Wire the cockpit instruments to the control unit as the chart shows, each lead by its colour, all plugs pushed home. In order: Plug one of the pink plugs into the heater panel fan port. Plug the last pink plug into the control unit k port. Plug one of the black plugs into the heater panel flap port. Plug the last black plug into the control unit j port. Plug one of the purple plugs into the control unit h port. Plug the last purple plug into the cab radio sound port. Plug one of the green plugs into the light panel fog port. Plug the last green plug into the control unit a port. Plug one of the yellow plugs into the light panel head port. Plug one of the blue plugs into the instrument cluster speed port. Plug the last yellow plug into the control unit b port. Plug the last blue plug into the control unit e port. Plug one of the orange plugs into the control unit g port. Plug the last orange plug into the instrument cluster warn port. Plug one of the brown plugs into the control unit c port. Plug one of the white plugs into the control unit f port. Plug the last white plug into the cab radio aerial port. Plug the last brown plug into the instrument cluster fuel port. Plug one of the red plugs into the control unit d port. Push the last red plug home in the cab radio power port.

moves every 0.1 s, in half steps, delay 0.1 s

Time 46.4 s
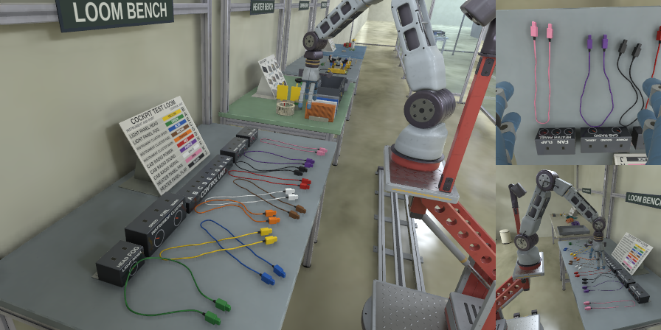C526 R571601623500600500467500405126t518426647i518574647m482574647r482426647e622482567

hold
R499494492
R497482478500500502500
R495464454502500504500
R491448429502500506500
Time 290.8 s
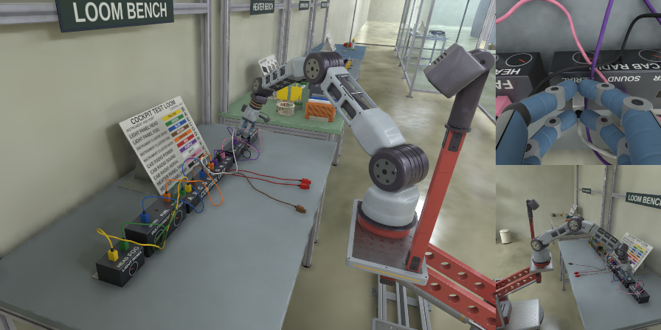C526 R501648638467594512467500406000t518492646i518507647m482509647r482490647e568553556

R496504502t500505500i500494500r500501500
Rt500506499i500493499m500499500r500501500
Rt500504498i500493497m500495499r500504499
Rt500508496i500487493m500490496r500510496
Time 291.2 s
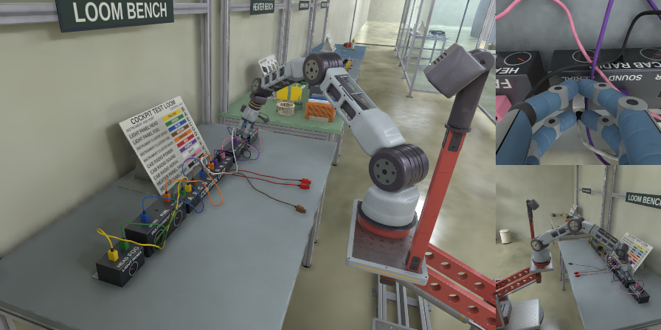C526 R500649638467594511467500406000t518494648i518506648m482510647r482490647e567554557

Rt500513494i500481490m500483493r500516493
R502500500t500515493i500479489m500481491r500518492
R506498498t500514493
R506498496
R506498498
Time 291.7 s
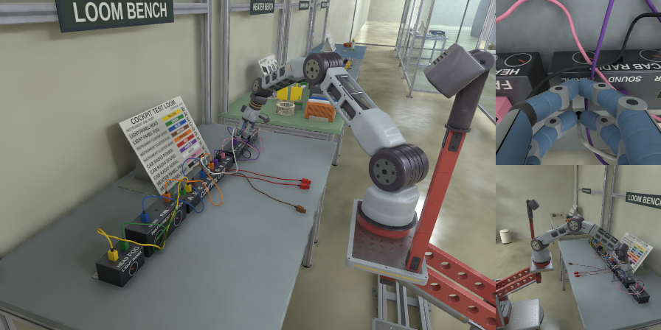C526 R501648638467594511467500406000t518495647i518505648m482509647r482491647e568553556

R502504500
R498510502
R496516502
R498524500
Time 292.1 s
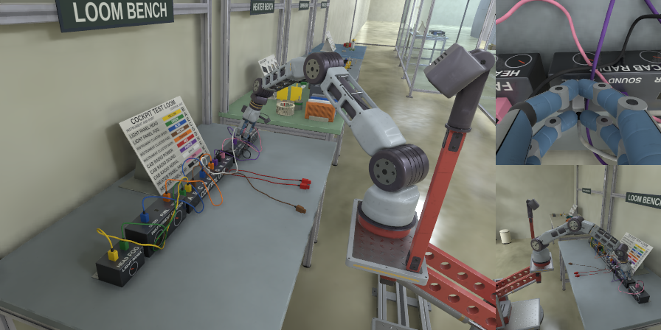C526 R501649638467594512467500406000t518495647i518505648m482509647r482491647e568553556

R498526500
R494528502m500482492
R490528503
R488528505
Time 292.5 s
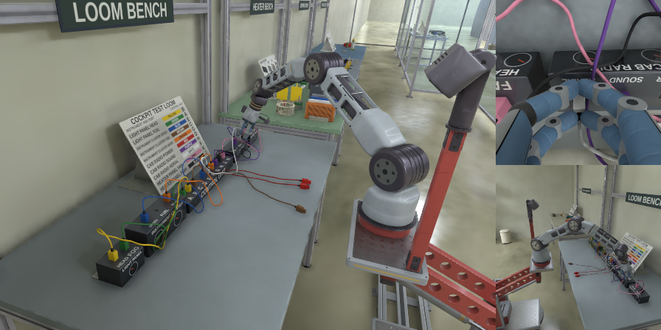C526 R501649638466593512467500406000t518495647i518505648m482509646r482492646e568553557

R488528503
hold
R496526500
R500524498
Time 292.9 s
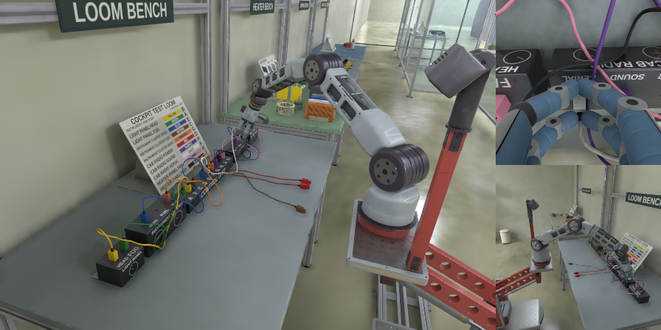C526 R500649638466593512467500406000t518495647i518505648m482510646r482492646e567554557

R502524498
hold
hold
R500512498
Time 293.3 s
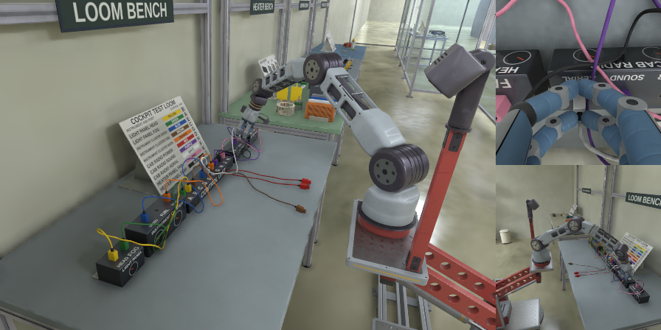C526 R500649638466593512467500406000t518495647i518505648m482510646r482492646e568554557

R500502498
R498498500t500508495i500486492m500487495r500511495
R498498500t500498498i500499497m500497498r500502498
Rt500492499i500508499m500504500r500495500
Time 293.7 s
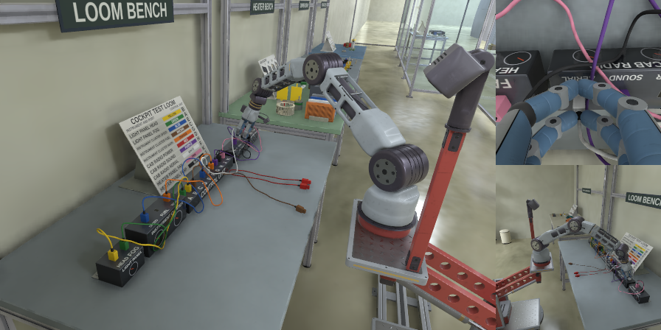C526 R500649638467594511467500406000t518494647i518505647m482509647r482492646e567554557

Rt500492500m500505500r500494500
R500498502i500507500m500505500
Rm500503500
Rm500501500r500499500
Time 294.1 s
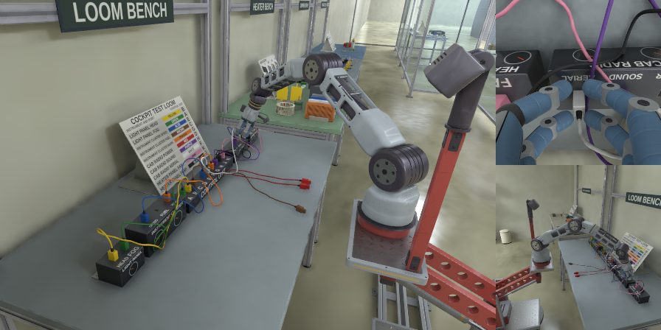C526 R500648638467594511467500406011t518486647i518513646m482514646r482486646e567554557

hold
R500498498
R506486496
R517470491
R533448480496502496500
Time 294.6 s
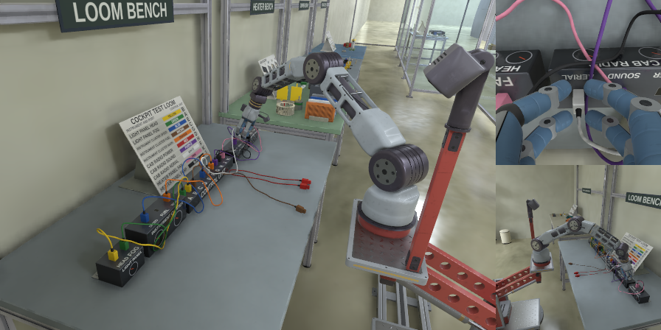C526 R501646638467594512467500406012t518486647i518514646m482515646r482486646e568553556

R546432465493504489500t500498500i500502500m500502500r500498500
R554434445489504483500t500495500i500506500m500505500r500495500
R553446427487506479500t500491500i500509500m500508500r500492500
R548460415486506475500t500490500i500511500m500511500r500489500
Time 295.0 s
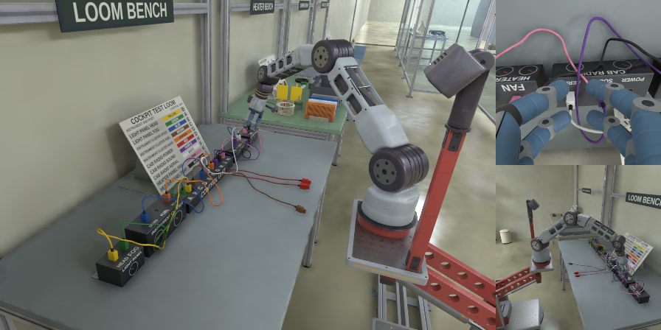C526 R511634629475597507465498406019t518482647i518517646m482517646r482483646e572542550

R544472407484506473500t500490500i500510500m500510500r500490500
R543486401484508471500t500494500m500507500
R541494399484508471500r500496500
R539502398482508471500
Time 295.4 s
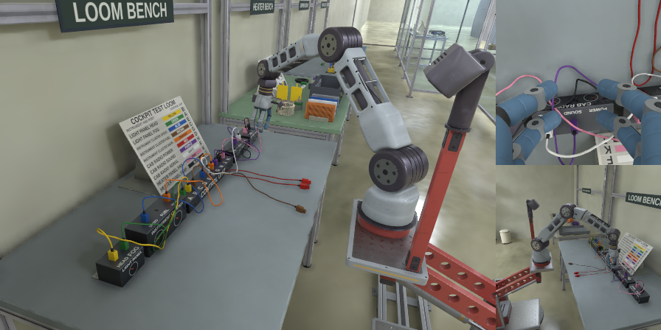C526 R521629609493600498459496409040t518471647i518528646m482528646r482472646e575531540

R537508398480508469500
R535510396480508469500
R533514398480510469500
R533518398482510469500
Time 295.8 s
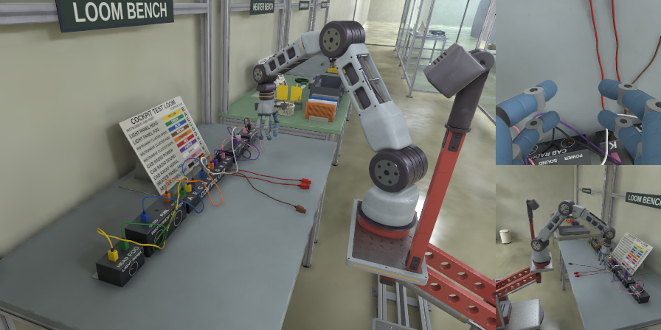C526 R529630588513598486453493412041t518471647i518528646m482529646r482471646e574527532

R533522398482508469500
R533522398480508469500
R533522400480510469500
R533522400480510469500
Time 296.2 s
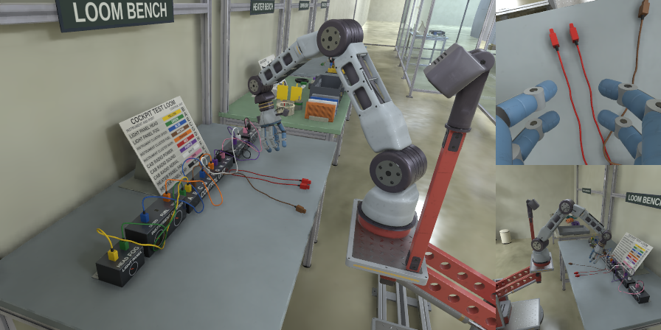C526 R536634567532590472446494416041t518471647i518528646m482529646r482471646e571525527

R533522400482508471500
R533524400482508471500
R533526400484508471500
R531528400484508473500
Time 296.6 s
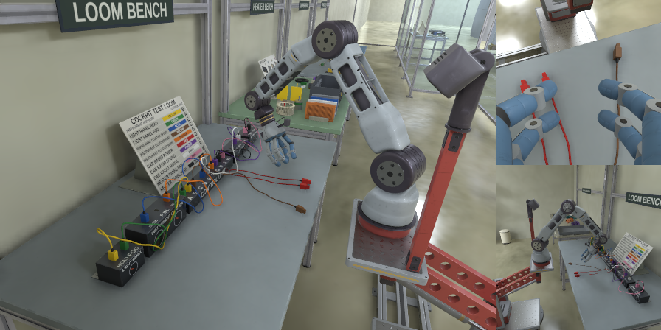C526 R543638545548578459439496421041t518471647i518528646m482529646r482471646e567526525

R527530400484508475500
R525532401486508477500
R520534405487506479500
R515534419489504485500
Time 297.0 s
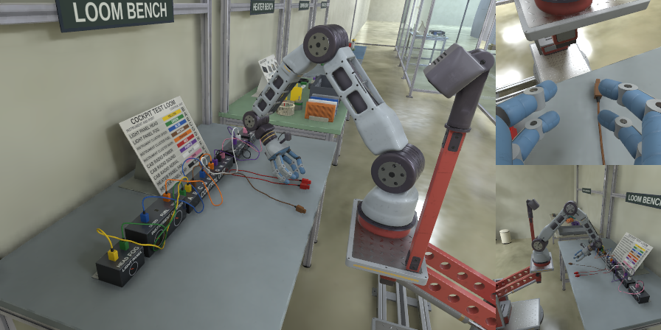C526 R549644524558564449435499424041t518471647i518528646m482529646r482471646e560529522

R508532436493504489500
R505524456
R502514474
R501506488
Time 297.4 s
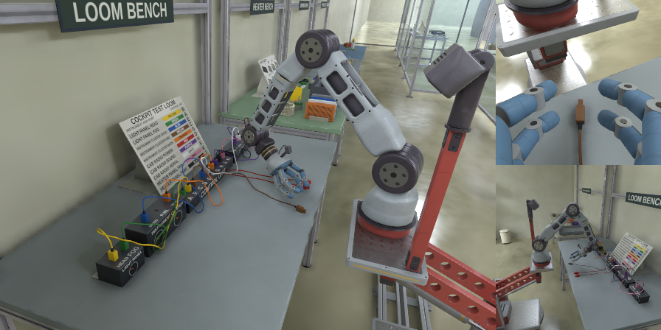C526 R551650512561557446433500425041t518471647i518528646m482529646r482471646e554533520

hold
hold
hold
R498516504500502500500t500504500i500497500m500497500r500503500
R496534506498504500500t500507500i500494500m500493500r500507500
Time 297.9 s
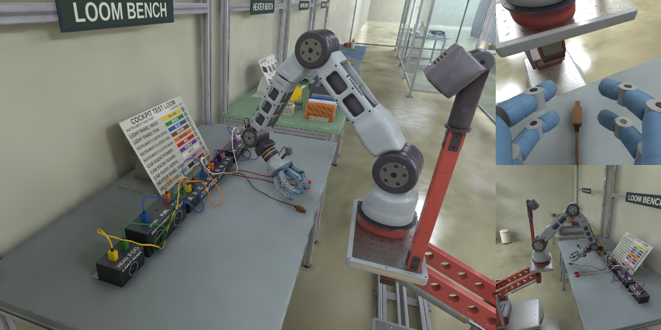C526 R551651511561558445433500426041t518471647i518528646m482529646r482471646e553533519

R497552508498504500500t500510500i500491500m500490500r500510500
R500556506500504500500t500505500i500490500m500490500r500511500
R502548502t500505500i500496500m500495500r500505500
R502532498t500505500i500496500m500495500r500505500
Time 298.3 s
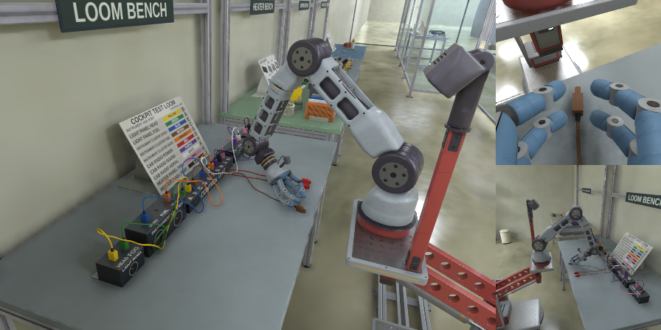C526 R551661513559557443431500428023t518480647i518519646m482519647r482481647e549540524

R504514496t500505500i500496500m500495500r500505500
R504506496t500505500m500495500
R504502496t500505500i500496500m500495500r500505500
R502502498500502500500t500505500i500496500m500495500r500505500
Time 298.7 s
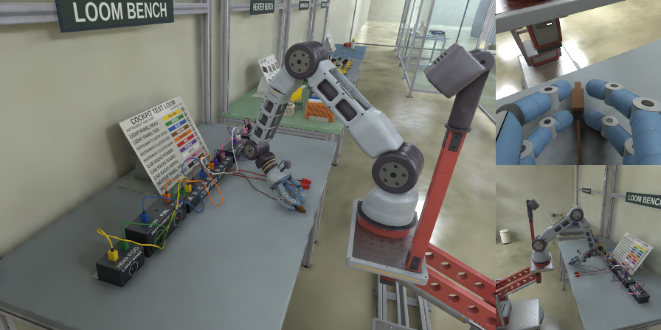C526 R551664512559557443431500428012t518487647i518515646m482514647r482486646e547542525

Rt500505500i500496500m500495500r500505500
Rt500505500i500495500m500495500r500505500
Rt500505500i500495500m500494500r500505500
Ri500495500m500499500r500503500
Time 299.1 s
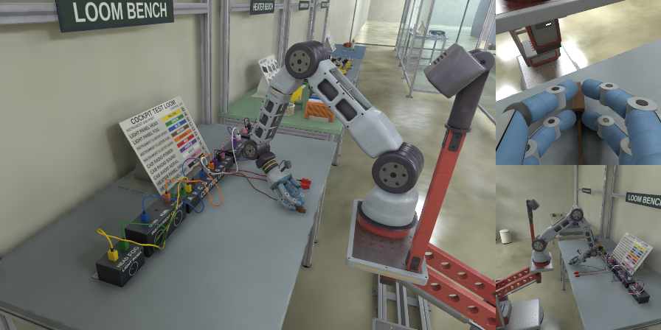C526 R551664512559557443430500428001t518493647i518510646m482510647r482490647e548542525

Ri500495500r500501499
Rt500504500i500495500
R500502498t500506499i500494499
R500500500i500493499
R498492500t500504498i500494498m500496499r500504499
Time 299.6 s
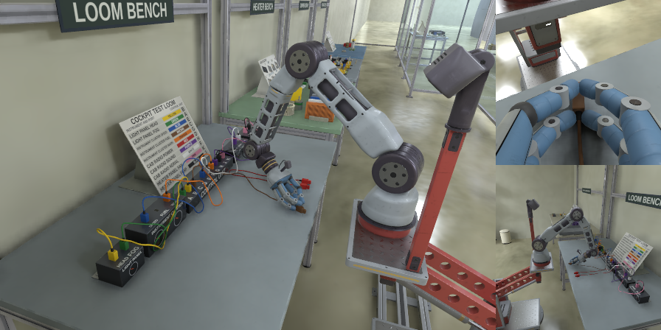C526 R551664512559557443430500428000t518495648i518508648m482510647r482490647e548542525

R498482502t500505497i500492496m500494498r500506498
R496470504t500507497i500491496m500493498r500507498
R496464506t500508496i500489495m500491496r500509497
R496468504t500512494i500483492m500485493r500515494
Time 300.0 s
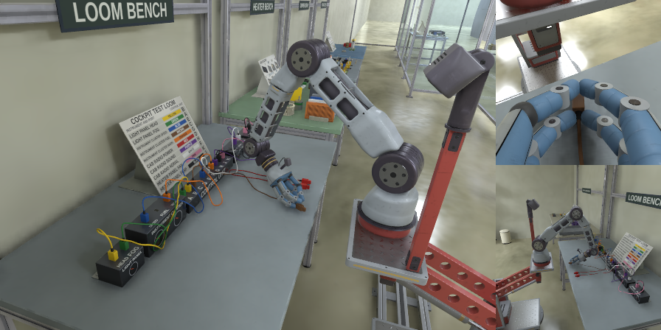C526 R551660512559557443430500428000t518496648i518507648m482509647r482491647e549540524

R498478502t500514493i500479490m500482491r500518492
Rt500514493
R500496500i500480490r500517492
hold
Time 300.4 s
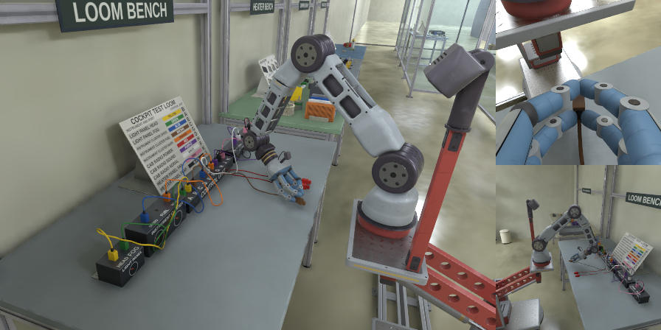C526 R550655513559557443430500428000t518496647i518507648m482509647r482492647e551537523

hold
R492488495502498502500
R485470491504498506500
R465448480507496513500
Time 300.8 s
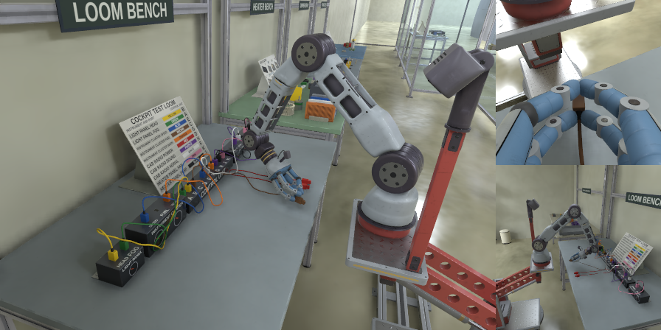C526 R549652512558559444431499428000t518496647i518507648m482509647r482492647e553534521

R448436472511494519500
R430436463514492523500
R421442459514492525500
R413452454516492527500
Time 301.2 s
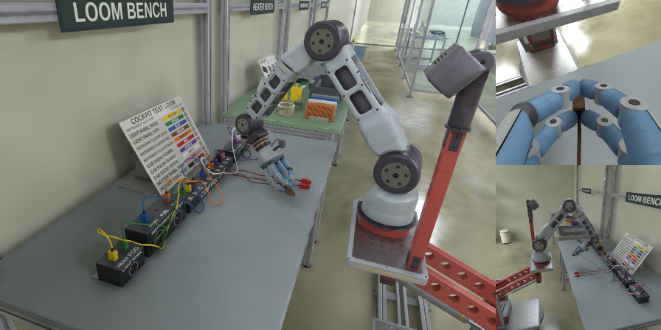C526 R538642507552570452435497424000t518496647i518507648m482509647r482492647e558526511

R413458454516490527500
R411464454516490529500
R409468454516492529500
R409470454518492531500
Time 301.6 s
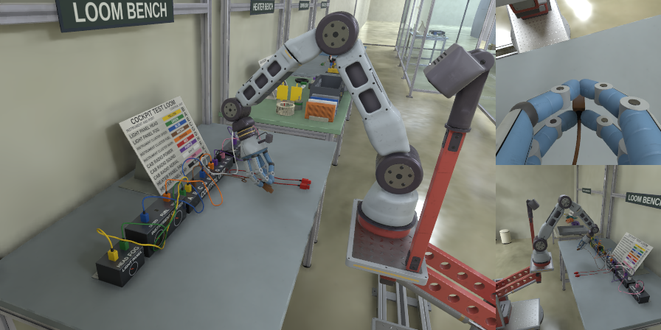C526 R519634498540585465441494419000t518496647i518507648m482509647r482492647e562520499

R407472454518490531500
R409472454518490531500
R409474454518490531500
R409474454520490533500
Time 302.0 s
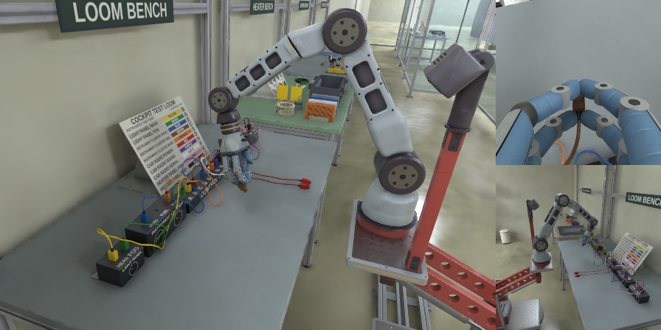C526 R499628488522595479448493415000t518496647i518507648m482509647r482492647e563517490

R407476456518490533500
R407478458518490531500
R406482460518490529500
R404486460518490529500
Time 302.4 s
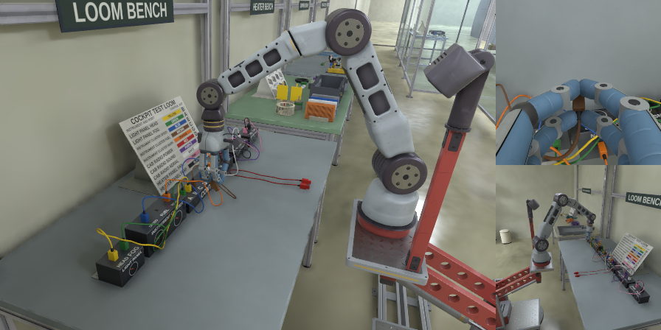C526 R479623480502600493457494410000t518496647i518507648m482509647r482492647e562517482

R402492461516490529500
R400500467516492529500
R400508473514492527500
R405518482512492523500
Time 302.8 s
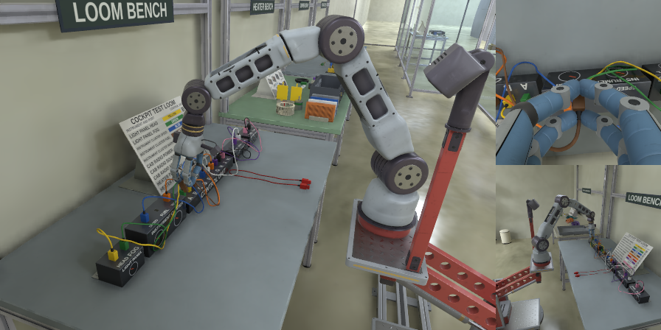C526 R458622473482598504463497407000t518496647i518507648m482509647r482492647e556521476

R415526488511494519500
R432530497509496513500
R448532504
R467526508502500504500
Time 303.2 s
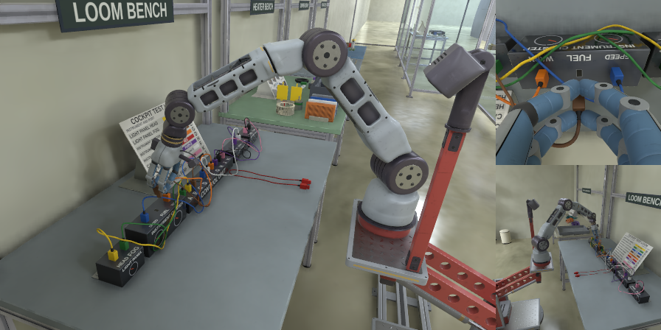C526 R441627471471595510467500405000t518496647i518507648m482509647r482492647e547529473

R482518507
R494508504
hold
R500500500
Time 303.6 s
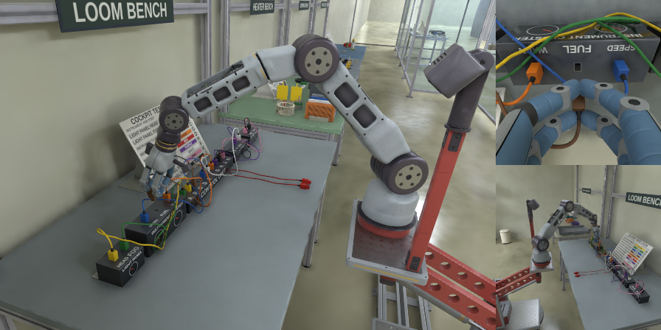C526 R437630472470595510467500406000t518496647i518507648m482509647r482492647e543533473

hold
hold
hold
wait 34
R514502495502500502500
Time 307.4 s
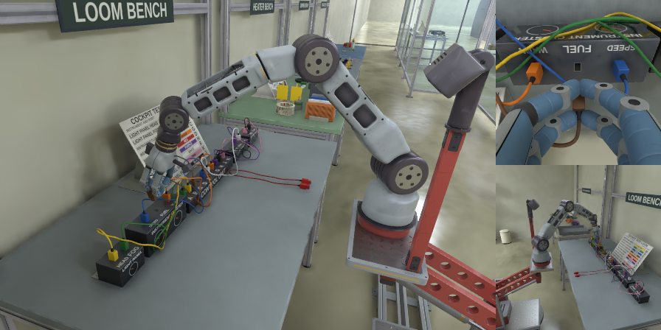C526 R437630472470595510467500406000t518496647i518507648m482509647r482492647e543533473

R527506492502500504500
R529512492502500504500
R516522495
R506528496
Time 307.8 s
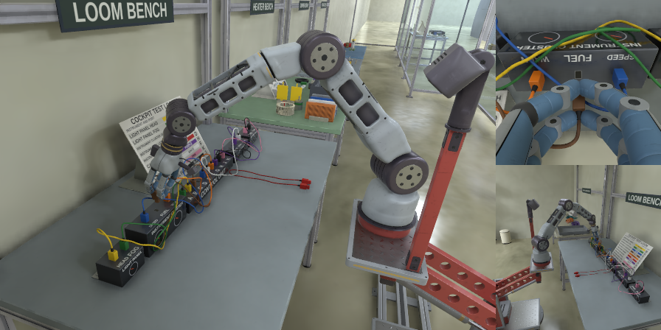C526 R441631471468594511467500406000t518496647i518507648m482509647r482492647e546530472

R498528500
R490522503
R486514505
R490510505
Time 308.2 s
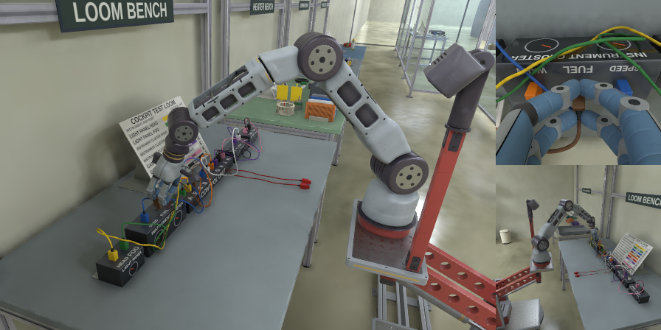C526 R441637471468594511467500406000t518496647i518507648m482509647r482492647e543532472

R494508502
R492506501
R490504503
R490504505
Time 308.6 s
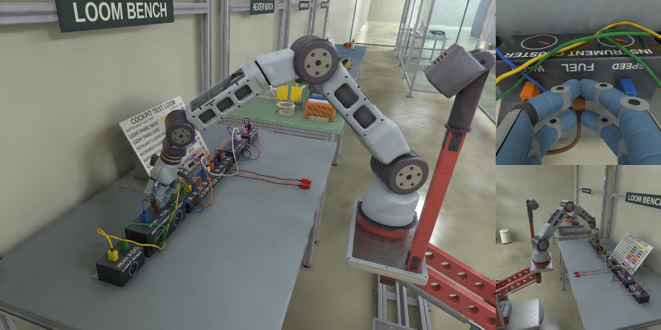C526 R439638471468594511467500406000t518496647i518507648m482509647r482492647e542534472

R490506503
R494508502
R500510500
R510506497
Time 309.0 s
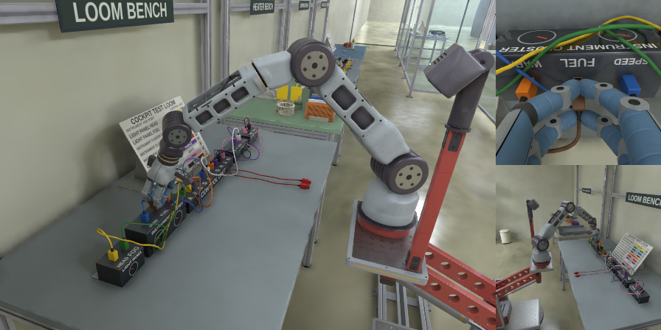C526 R437640472468594511467500406000t518496647i518507648m482509647r482492647e540535472

R518502493
R522500493
R520504493
R514506495
